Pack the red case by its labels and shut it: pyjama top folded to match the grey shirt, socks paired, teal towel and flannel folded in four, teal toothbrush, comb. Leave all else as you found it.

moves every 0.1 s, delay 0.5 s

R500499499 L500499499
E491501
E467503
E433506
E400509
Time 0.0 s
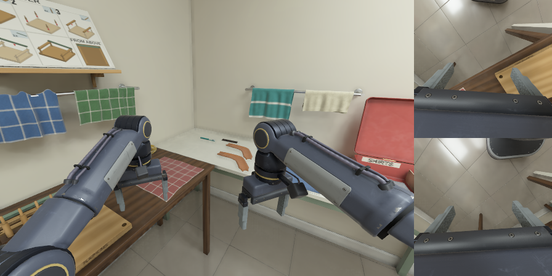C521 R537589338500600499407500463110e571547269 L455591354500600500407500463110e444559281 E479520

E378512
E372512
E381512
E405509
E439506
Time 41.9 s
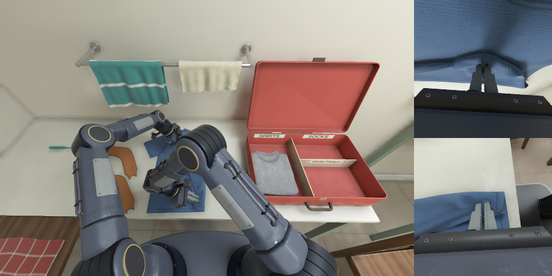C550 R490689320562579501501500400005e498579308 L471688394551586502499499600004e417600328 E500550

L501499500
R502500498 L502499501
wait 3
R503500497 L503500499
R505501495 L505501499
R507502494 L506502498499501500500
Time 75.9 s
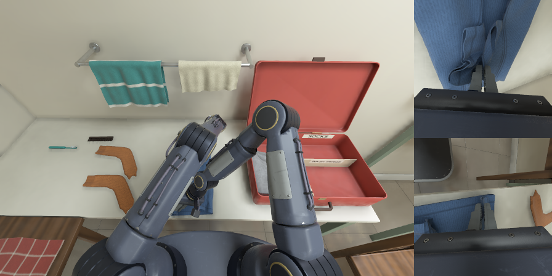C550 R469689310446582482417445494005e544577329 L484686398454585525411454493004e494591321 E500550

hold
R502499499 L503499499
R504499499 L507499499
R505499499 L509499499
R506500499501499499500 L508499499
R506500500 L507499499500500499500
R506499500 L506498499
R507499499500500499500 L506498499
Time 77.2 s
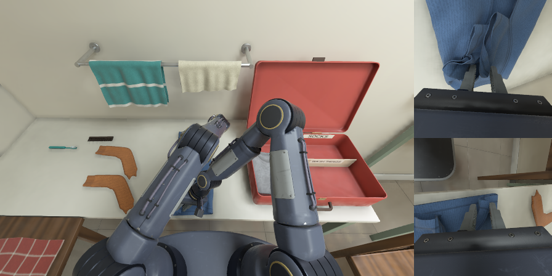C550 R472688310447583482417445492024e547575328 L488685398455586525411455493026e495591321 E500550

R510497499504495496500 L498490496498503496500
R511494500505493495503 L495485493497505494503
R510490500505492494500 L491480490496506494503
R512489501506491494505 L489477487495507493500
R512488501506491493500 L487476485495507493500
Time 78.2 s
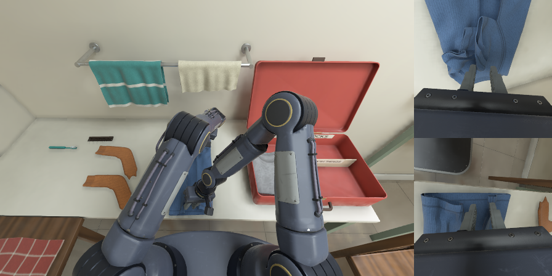C550 R483685311459590484413456477029e546564321 L488675394467591524406465505028e488577319 E500550

R512498500505484496500 L483500470495517499500
R512499500505484496505 L483501467495518499505
R511499500505484496500 L481501464495518499500
R512499500505484497500 L482501461495517498500
R512498500505484497500 L483501460495517498500
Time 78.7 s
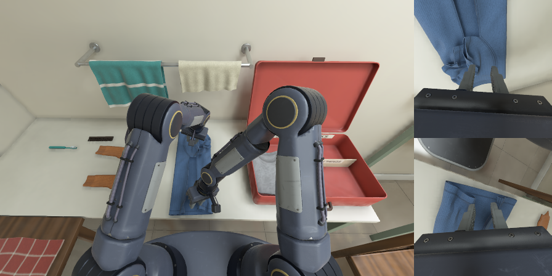C550 R490680311471595488416469455029e543555314 L480668384482596520406477525029e473561315 E500550

R511498500504485496500 L483502460495517499500
R510499500504485496500 L485503461495517499500
R509500500505485497503 L486503462495517499503
R508499499505485497500 L489502464495516499500
R507499500504485497504 L491502464495516499500
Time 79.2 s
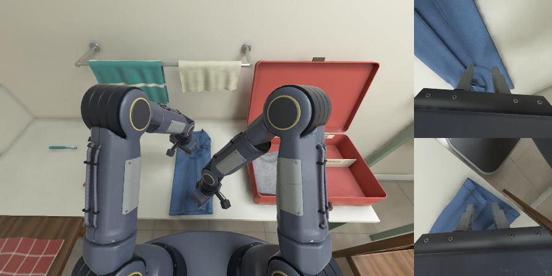C550 R496680312481598489432479430034e542553311 L471669367490598516418483555034e459552309 E500550

R505499500504486497500 L494503467495516499500
R504500500504487497500 L496504470495515499500
R503500500503488497500 L498504473497513499500
R503501499502490498500 L500505475498510500500
R502502499502491499500 L501507477499509500500
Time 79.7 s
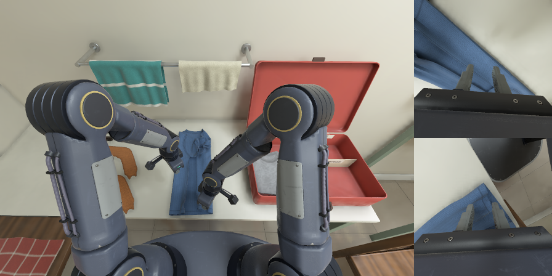C550 R501680313489599493454489412034e541551309 L463671346497600509440491579037e446546303 E500550

R502503499501491499500 L501508478499509500500
R502504500501492499500 L501509480499508500500
R502505500501493499500 L502510481499508500500
R501505499501493499500 L502511482499508500500
R501505500501493499500 L502511483499508500500
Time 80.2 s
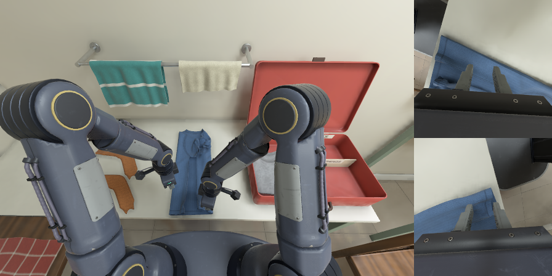C550 R503680313495600497476496403038e539550307 L462673331500600503462497593037e441545300 E500550

R501505500501493499500 L503510485500507500500
R501505499501494499500 L503509486500506501500
R501505499501494500500 L503509487500506501500
R501504500501495500500 L503509487499506500500
R500504499501495499500 L504509489499505500500
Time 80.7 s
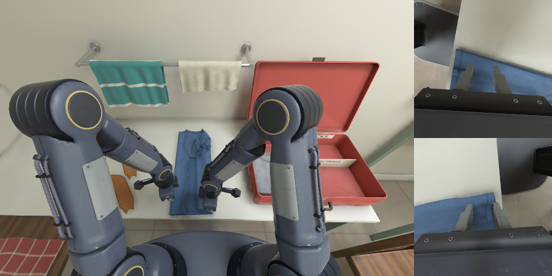C550 R504682313498600499491498400038e536552308 L462679320500600501477499597037e444546302 E500550

R500504499501495499500 L504508491500504500500
L502504494500503500500
hold
hold
hold
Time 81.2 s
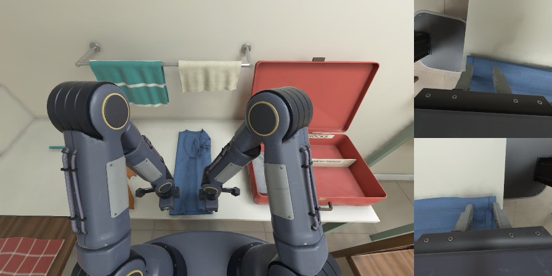C550 R505685314499600500502500400038e533553309 L464684313500600500490500599037e453548306 E500550

hold
R500502499 L501502500
R500505500 L501505500
R500508500 L500508500
R499509499499500500500 L500509499
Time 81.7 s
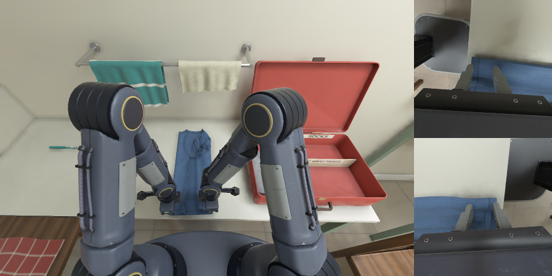C550 R505686313500600501506501400038e531554309 L465686311500600500494500600037e458550307 E500550

R499508499 L500508499
R500506499 L501506500
R500503499
hold
L500500499
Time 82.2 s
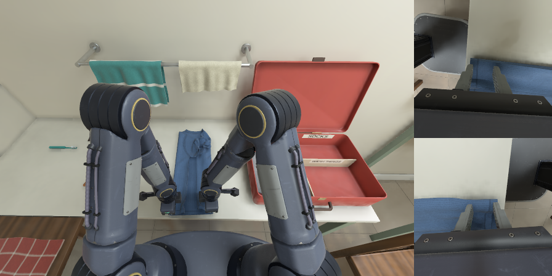C550 R504689314500600500506500400038e529555310 L465689311500600500494500600037e461552309 E500550

L500500499
hold
hold
R500501499 L500500499
L500501499
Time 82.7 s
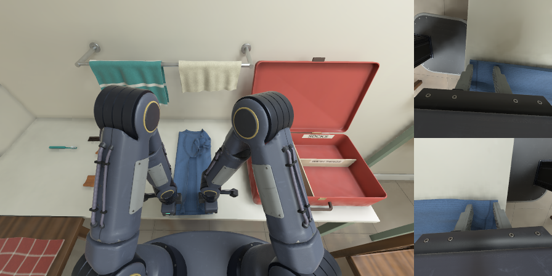C550 R504691314500600500506500400038e527558312 L465691311500600500494500600037e465554311 E500550

R501502500 L500502499
L500502499
R500501499 L500502499
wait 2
R500501499500500500495 L500501499500499500496
R500501500 L500501500
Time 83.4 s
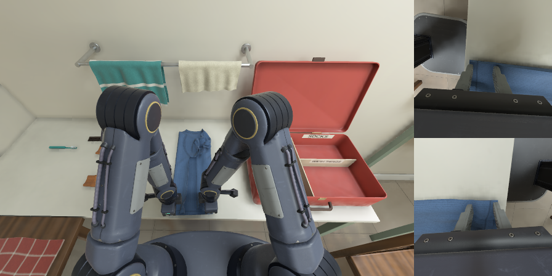C550 R504692314500600500506500400038e527558312 L465692311500600500494500600037e465555311 E500550

R500501500500500500490 L500501501500500500490
R500501501 L500501501
R500501502500500500490 L500501501500500500490
R501501501500500500494 L500501501500500500495
R500501501500500500490 L500501502501500500490
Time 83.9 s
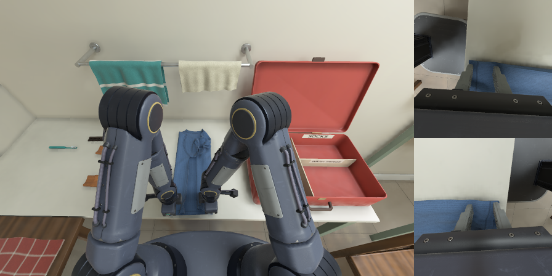C550 R504692314500600500506500400038e526558312 L465692311500600500493500600037e466555311 E500550

R500502501 L500502502
R501502502500500500495 L501502501500500500490
R501501502 L500501502500500500490
R500502501500500500493 L500501502500500500491
R500502502500500500493 L500501502500500500491
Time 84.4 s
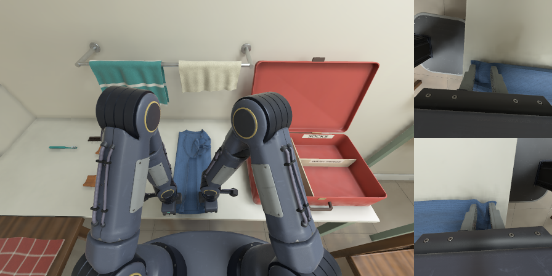C550 R504692315500600500506500400018e527559313 L465692312500600500494500600028e464555312 E500550

R501501501 L500502502501500500491
R501501501 L500502502501500500494
R501502501 L500501502500500500495
R500502501500501499490
hold
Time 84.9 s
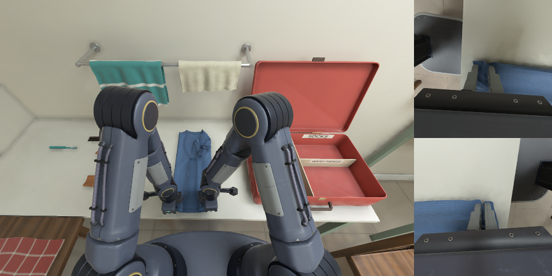C550 R504692316500600500506500400006e528559313 L465692313500600500494500600018e463555312 E500550

R501502500501500500500
R501501500 L500501500501499500490
hold
R501502500 L500502500
hold
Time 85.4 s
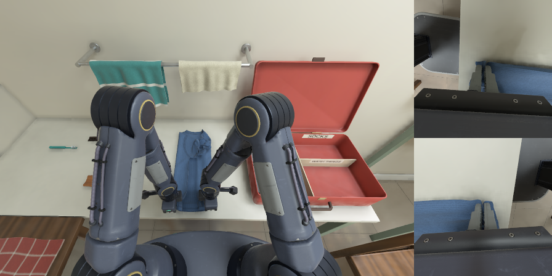C550 R504692316500600499506499400005e529559314 L465692314500600500494500600005e462555313 E500550

hold
R501495501 L500495501500501500500
R501488502 L500488503
R500483503 L500483503
R500480504 L500481504500501501500
R500479505500501500500 L500480505
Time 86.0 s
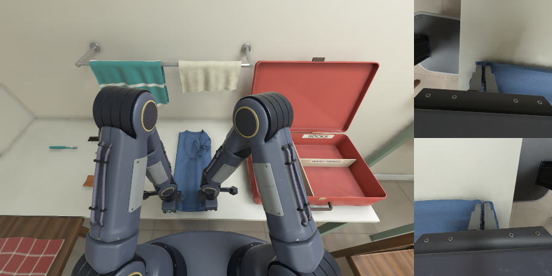C550 R504692317500600500506500400005e528559314 L465692314500600500493500600004e463555313 E500550

R500480506 L500479507
R500479508 L500478508500501500500
R500478509 L500478509
R500477511501500500500 L500477511
R500477513502501500500 L500477513502500500500
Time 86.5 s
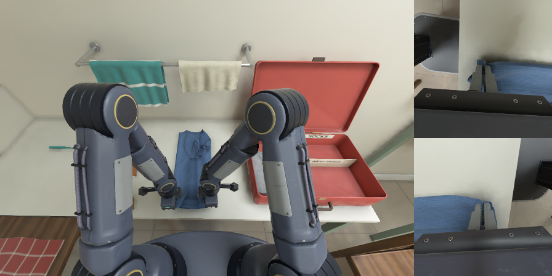C550 R504686318500600500506500400004e535555312 L465686316500600500495500600004e454550308 E500550

R500477516503500500500 L500477516503500500500
R500476519504500500500 L500476520504500500500
R500476522504500500500 L500477523504500500500
R499477524504500500500 L500477525504500500500
R499480525504500499500 L499480526504500500500
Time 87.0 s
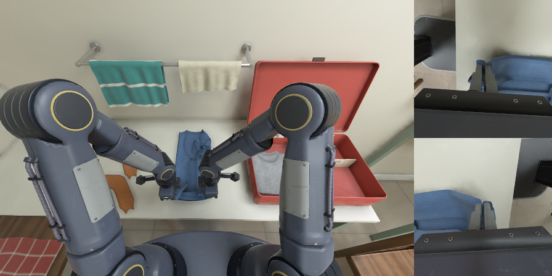C550 R504674323500600500505500400004e545550309 L465674321500600500496500600004e440544299 E500550

R500482527504500499500 L499482527504500500500
R500484529505500500500 L500484529505500500500
R500485531506500500500 L500485531506500500500
R499485532506500500500 L499486533506500500500
R499487533506500500500 L499487534506500500500
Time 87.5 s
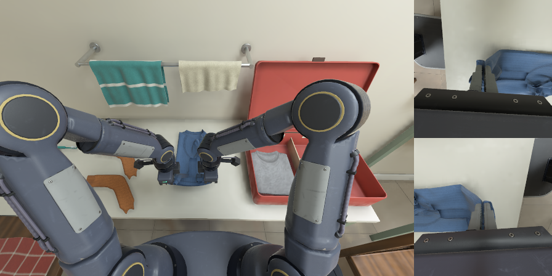C550 R504662334500600507505507400004e551546304 L464662332500600507496493600004e434541292 E500550

R499489535506500500500 L500489536506500500500
R499492534506500500500 L500492535506500501500
R500496534507500500500 L499496535506500501500
R500500534507500500500 L499500534507500500500
R499505533506500500500 L499504534507500500500
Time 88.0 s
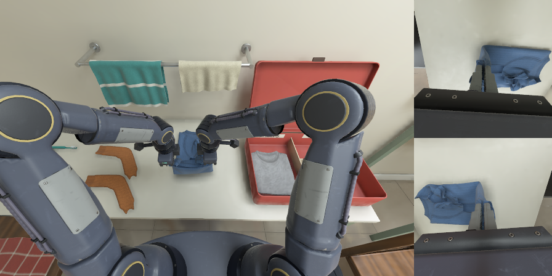C550 R503653350500599515505515401004e553547304 L464653349500599516496484599004e433541292 E500550

R499508533506500500500 L499507534507500500500
R500510533507500500500 L499510534506500500500
R500512532507500501500 L500512533506500500500
R500513530506500501500 L500513531506500500500
R499513528506500500500 L500513529506501500500
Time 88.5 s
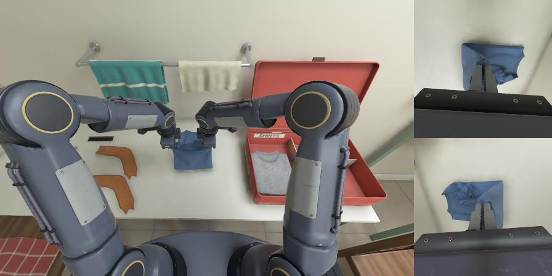C550 R502650369500597526505526404004e550550309 L463650368499597526496474596004e435545298 E500550

R499515527505500500500 L499515528505501500500
R499516525503500500500 L499517526504500500500
R500518524503500500500 L499518524
R500520522503500500500 L500520522503500500500
R500521520503500500500 L500521520503500500500
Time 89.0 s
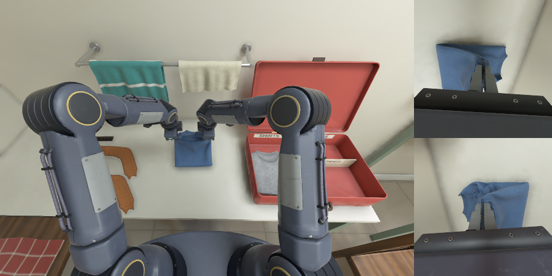C550 R502656387500593536504536407004e546558316 L463656386499593536496464593004e439552309 E500550

R500520517 L500520518
R500520515502500500500 L500519516502500500500
R500518513 L500518513
R500517511 L499517511
R500517509 L500516509
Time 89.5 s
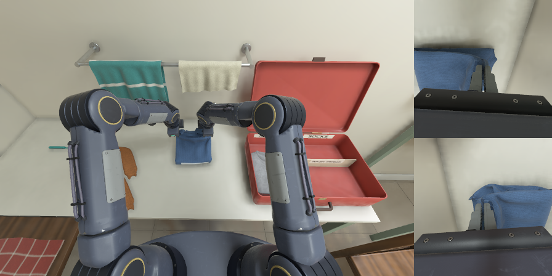C550 R501666401500591541505541409004e541569324 L462666401500591541496459591004e441563319 E500550

R501516507 L500516507
R501515507 L500516506
R500514506 L500514506
R500513504 L500512505
R500507502 L500507502
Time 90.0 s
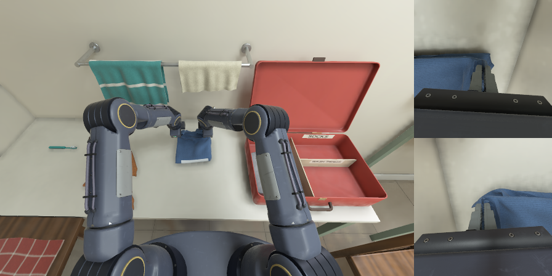C550 R501677409500590543505543410004e538580329 L462677409500590543496457590004e443574326 E500550

hold
hold
hold
hold
hold
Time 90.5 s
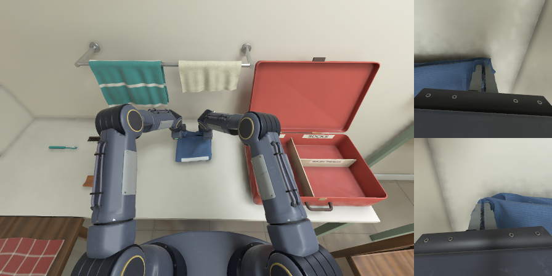C550 R501686413500590543505543410004e537589332 L462686413500590543496457590004e444582330 E500550

hold
R501499499
hold
hold
R501498499500500500520 L500499499500499500520
hold
R500498499501500501500 L500499499501500500500
R500499499
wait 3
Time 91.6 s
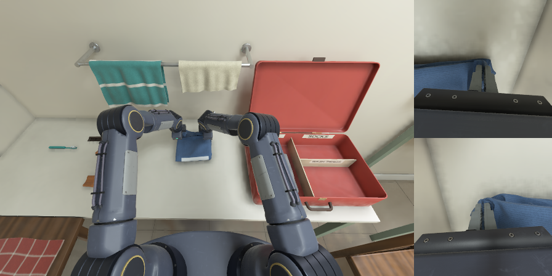C550 R501686413500590543505543410004e537589332 L461686413499590543496457590004e444582330 E500550

hold
R500499503501500500500 L501499504501500500500
R501499508502500500500 L501499508502500500500
R501499511503500500500 L500500510503500500500
R500499510503500500500 L500499511504500500500
R499499509504500499500 L500499510504500500500
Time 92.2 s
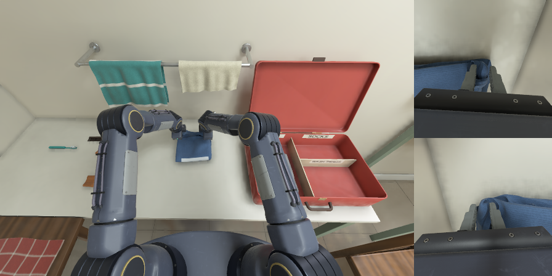C550 R501686413499590544504544410024e537589332 L461686413499590544496456590024e444582330 E500550

R500499508504500499500 L501498508504500500500
R500498506504500500500 L500498506504500500500
R500498505504501501503 L500498505504500500500
R499496501503502501500 L499496502503500500500
R498494498502504502508 L498493498502500500500
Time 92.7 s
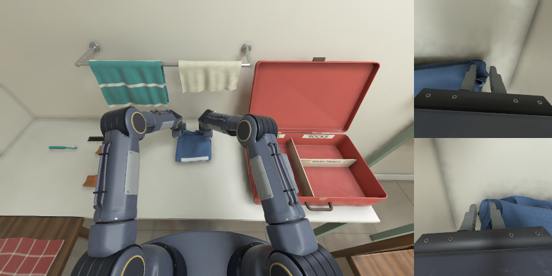C550 R501686418499588548504548412024e536592333 L461686418499588548496452588024e444585331 E500550

R498486493500506503500 L496487494502500500500
R498480488498507504506 L494482490
R497477485498508505500 L492478487
R496480484498508505506 L490479485
R495486484497510505500 L489483484498499500500
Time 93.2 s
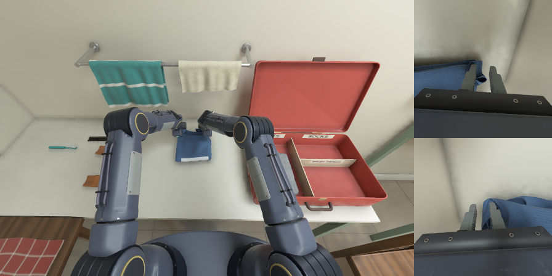C550 R500685421500585553502553415029e534592333 L461685421500585553496447585024e446585331 E500550

R495493484495513505506 L490488484497500500503
R496498485495515505500 L490491484495500500500
R495499486495516505507 L491493484495500500500
R495499485494516504500 L490493483495500500500
R495500485494517504506 L490493481494500500505
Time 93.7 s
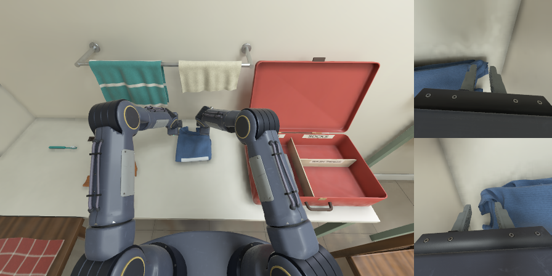C550 R499675415500586551486550415044e533582329 L457676415500584554496446584024e444575327 E500550

R494500485494517505500 L489493481494500500500
R494500485494516505507 L490494481494500500500
R494500486494516504500e497506502 L490494481494500500500
R494501485495517504506 L490495480494500500500
R495501486495516504500 L489495480495500500500
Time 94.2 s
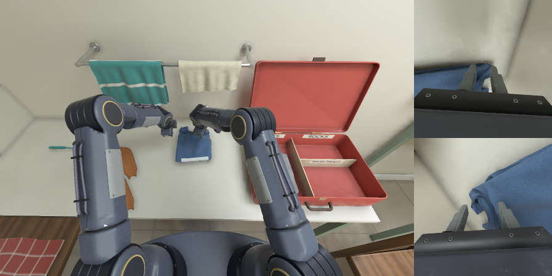C550 R496674407506591541457539419063e530579327 L451671407500588547496453588029e437569322 E500550

R493501486495516504506 L490495479495500500504
R493501486495515504500 L490495479495500500500
R494502486494515505506 L490496479495500500505
R494502487495515505500 L491497479495500500500
R494503487495514504505 L491497480495500500500
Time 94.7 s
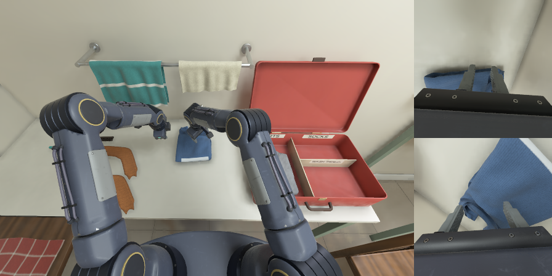C550 R493675399509595529431527433076e527581327 L445669397500593537495463593029e430564317 E500550

R494503487495514503500 L490497480495500500500
R494502488496513503504 L491497480495500500500
R494503489496513504500 L491498480495500500500
R494503489496512504504 L492498481496500500503
R495503490496511503500 L493498482496500500500
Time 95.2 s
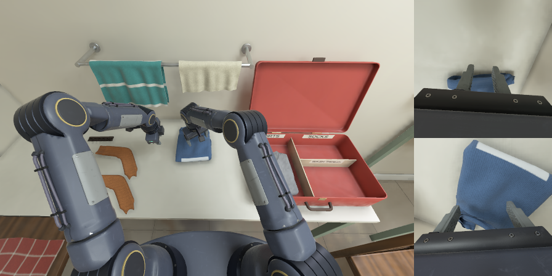C550 R489677393508598517413515454093e525582327 L440667386500596528495472596034e425560312 E500550

R495503490496510503504 L493498483496500500500
R495503490497510503500 L493499483497500500500
R496503491497509503503 L493499484497500500500
R496503493497508502500 L494499486497500500500
R497503494498507502500 L496499488
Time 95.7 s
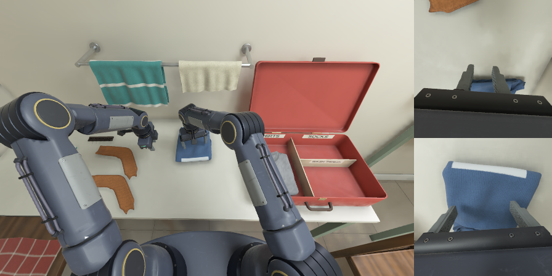C550 R485679387505600507403507475101e524583327 L435666376500598520495480598034e420557307 E500550

R498501495499504501500 L498499492499500501500
hold
hold
hold
hold
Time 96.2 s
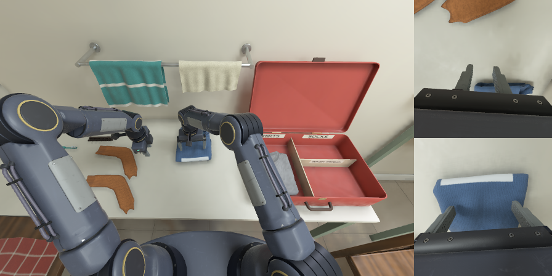C550 R482681383501600500400501492108e523585327 L431666368501599515495485599037e418555303 E500550

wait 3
R501501499
R502503499
R502505499
R501505499
R501505498
R501505498500500501500
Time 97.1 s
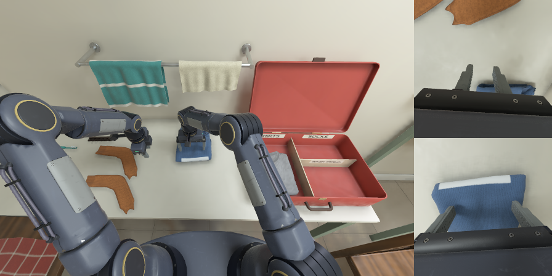C550 R482681382501600500400501494108e523585327 L431666367500599514495486599037e418555302 E500550

R502505499
R501504499
R501504499
R501505498
R501505498
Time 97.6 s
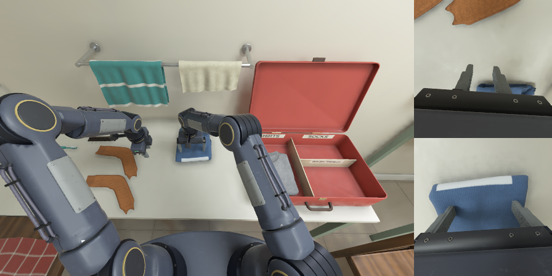C550 R482684382501600500400501494108e523586327 L431666367500599514495486599037e418555302 E500550

R501505498
R501505499
R501504499
R501502499
hold
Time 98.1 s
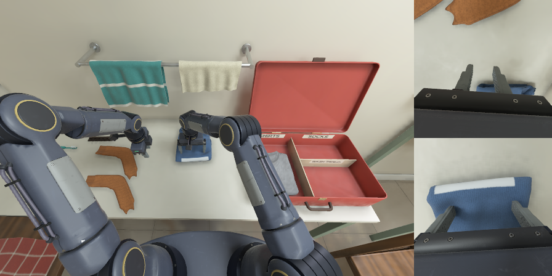C550 R482687382500600500400500494108e523587328 L431666367500599514495486599037e418555302 E500550

hold
hold
hold
R501500499
hold
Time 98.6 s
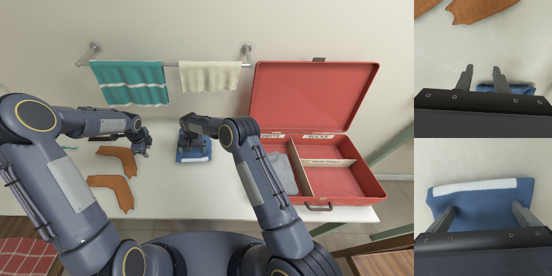C550 R482689382500600500400500494108e523589328 L431666367500599514495486599037e418555302 E500550

R501501499
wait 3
R500500499
hold
hold
R501500499
hold
hold
R501501499501500499500
R501502499501500496500
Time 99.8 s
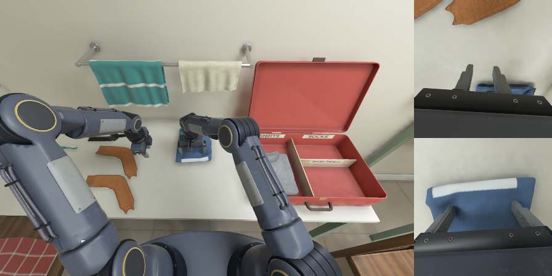C550 R482690382500600500400500494108e523589329 L431666367500599514495486599037e418555302 E500550

R500502498500500496500
R500502499500500498500 L501499499
R501501499
hold
hold
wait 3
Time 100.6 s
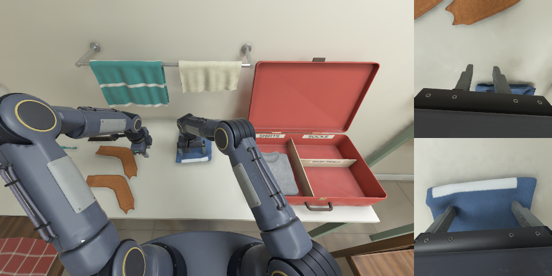C550 R482690382505600500400505494108e520591328 L431666367500599514495486599037e418555302 E500550

R501501499
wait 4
R501502499
hold
hold
hold
R502501494
R502501488
R502501479500499500500
R503501471500498500500
R504501466500497500500
R504501464499496500500
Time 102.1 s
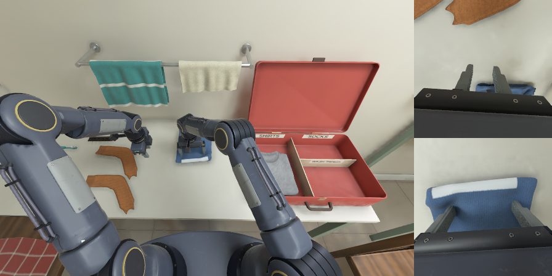C550 R482691382505600501400505494108e520591328 L431666367500599514495486599037e418555302 E500550

R505501461499496500500
R507501461499495499500
R509501464499494499500
R510501467500492500500
R512501470500490500500
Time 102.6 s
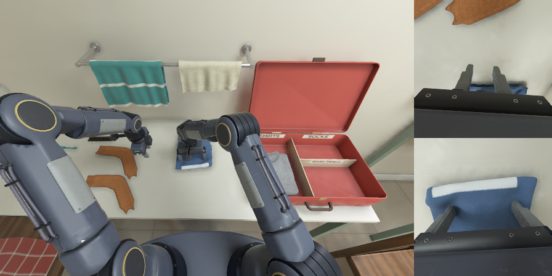C550 R483691371504600502400504491108e521582325 L431666367500599514495486599037e418555302 E500550

R513501475499490500500
R514501479499488500500
R515501481499486499500
R515501485500486499500
R514501488500486500500
